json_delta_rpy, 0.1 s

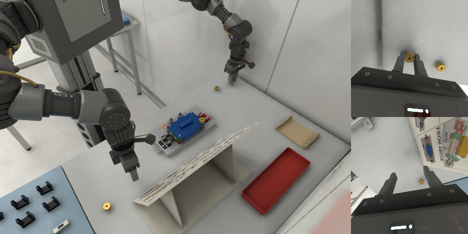R 521 -300 122, 0 0 -100, 87 -49 0, 71. L 597 445 25, 0 1 -100, -33 -94 0, 24. Base. Camera 873 -543 797, -38 57 -73, 85 53 -2

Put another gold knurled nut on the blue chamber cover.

{"left": {"position": {"x": -2.3, "y": -11.6, "z": 7.7}, "rotation": {"roll": 0.4, "pitch": 0.0, "yaw": 2.9}, "grip": 0.00}}
